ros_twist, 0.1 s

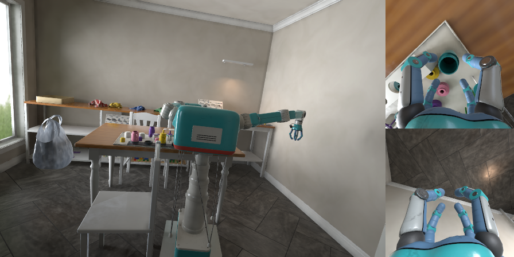R 306 -802 193, -1 1 -100, 95 -32 -1, 31, tips 0 -22 123, 22 0 123, 0 22 123, -22 0 123. L 600 -20 141, 20 -11 -97, 22 -96 15, 66, tips 0 40 123, 39 0 123, 0 -39 123, -39 0 123. Base. Camera -1401 133 509, 98 -3 -19, -1 -99 12

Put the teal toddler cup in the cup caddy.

right_twist: {linear: {x: 0.000, y: 0.000, z: 0.000}, angular: {x: 0.00, y: 0.00, z: 0.00}}
right_gripper: {position: 0.031}
right_thumb: {thumb_x: 0.000, thumb_y: 0.000, thumb_z: 0.000}
right_index: {index_x: 0.000, index_y: 0.000, index_z: 0.000}
right_middle: {middle_x: 0.000, middle_y: 0.000, middle_z: 0.000}
right_ring: {ring_x: 0.000, ring_y: 0.000, ring_z: 0.000}
left_twist: {linear: {x: 0.011, y: 0.008, z: -0.073}, angular: {x: 0.00, y: 0.00, z: 0.00}}
left_gripper: {position: 0.066}
left_thumb: {thumb_x: 0.000, thumb_y: 0.000, thumb_z: 0.000}
left_index: {index_x: 0.000, index_y: 0.000, index_z: 0.000}
left_middle: {middle_x: 0.000, middle_y: 0.000, middle_z: 0.000}
left_ring: {ring_x: 0.000, ring_y: 0.000, ring_z: 0.000}
cmd_vel: {linear: {x: 0.000, y: 0.000}, angular: {z: 0.00}}
